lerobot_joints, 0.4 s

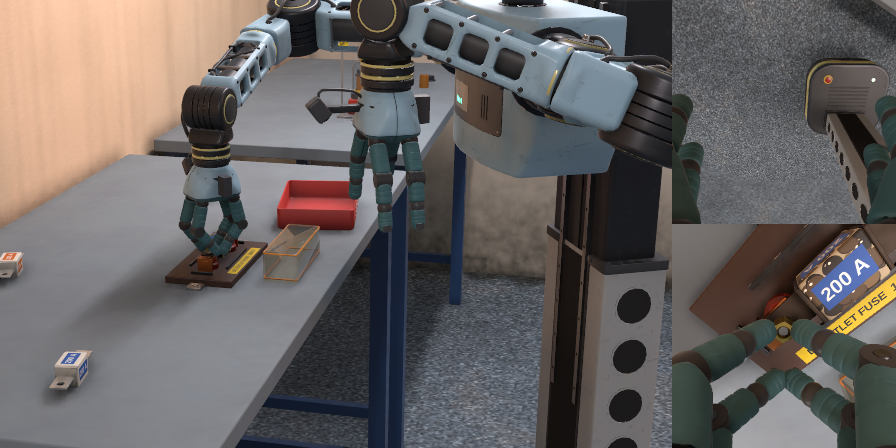R joints 94 33 -110 91 93 -72 -142, 498 -132 905, 0 0 -100, -94 -34 0, 8, tips 19 -12 130, 19 12 130, -19 6 129, -19 -5 128. L joints 102 87 -80 121 -78 108 -53, 362 360 1105, 0 0 -100, 0 -100 0, 112, tips 19 66 131, 19 -66 131, -19 -66 131, -19 66 131. Torso joints 724. Base. Camera 710 1543 1466, -23 -93 -30, -97 24 0
{"right_j1.pos": 93.7, "right_j2.pos": 32.8, "right_j3.pos": -109.8, "right_j4.pos": 91.2, "right_j5.pos": 92.8, "right_j6.pos": -72.0, "right_j7.pos": -142.3, "right_grip.pos": 7, "right_thumb_x.pos": 18.7, "right_thumb_y.pos": -12.1, "right_thumb_z.pos": 130.2, "right_index_x.pos": 18.6, "right_index_y.pos": 11.9, "right_index_z.pos": 130.3, "right_middle_x.pos": -18.6, "right_middle_y.pos": 6.2, "right_middle_z.pos": 128.6, "right_ring_x.pos": -18.6, "right_ring_y.pos": -5.4, "right_ring_z.pos": 128.4, "left_j1.pos": 102.1, "left_j2.pos": 86.5, "left_j3.pos": -80.0, "left_j4.pos": 121.2, "left_j5.pos": -77.6, "left_j6.pos": 108.3, "left_j7.pos": -53.3, "left_grip.pos": 100, "left_thumb_x.pos": 18.6, "left_thumb_y.pos": 66.1, "left_thumb_z.pos": 131.0, "left_index_x.pos": 18.6, "left_index_y.pos": -66.1, "left_index_z.pos": 131.1, "left_middle_x.pos": -18.6, "left_middle_y.pos": -66.1, "left_middle_z.pos": 131.1, "left_ring_x.pos": -18.6, "left_ring_y.pos": 66.1, "left_ring_z.pos": 131.0, "t1.pos": 723.6, "forward.pos": 0.0, "left.pos": 0.0, "turn_left.pos": 0.0}

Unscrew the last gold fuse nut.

{"right_j1.pos": 94.0, "right_j2.pos": 33.7, "right_j3.pos": -110.0, "right_j4.pos": 92.6, "right_j5.pos": 92.6, "right_j6.pos": -72.1, "right_j7.pos": -157.2, "right_grip.pos": 0, "right_thumb_x.pos": 18.6, "right_thumb_y.pos": -2.7, "right_thumb_z.pos": 126.2, "right_index_x.pos": 18.6, "right_index_y.pos": -3.3, "right_index_z.pos": 123.5, "right_middle_x.pos": -18.6, "right_middle_y.pos": -2.8, "right_middle_z.pos": 124.6, "right_ring_x.pos": -18.6, "right_ring_y.pos": 4.5, "right_ring_z.pos": 123.6, "left_j1.pos": 102.1, "left_j2.pos": 86.5, "left_j3.pos": -79.9, "left_j4.pos": 121.1, "left_j5.pos": -77.5, "left_j6.pos": 108.4, "left_j7.pos": -53.3, "left_grip.pos": 100, "left_thumb_x.pos": 18.6, "left_thumb_y.pos": 66.1, "left_thumb_z.pos": 131.0, "left_index_x.pos": 18.6, "left_index_y.pos": -66.1, "left_index_z.pos": 131.1, "left_middle_x.pos": -18.6, "left_middle_y.pos": -66.1, "left_middle_z.pos": 131.1, "left_ring_x.pos": -18.6, "left_ring_y.pos": 66.1, "left_ring_z.pos": 131.0, "t1.pos": 722.8, "forward.pos": 0.0, "left.pos": -0.1, "turn_left.pos": 0.0}
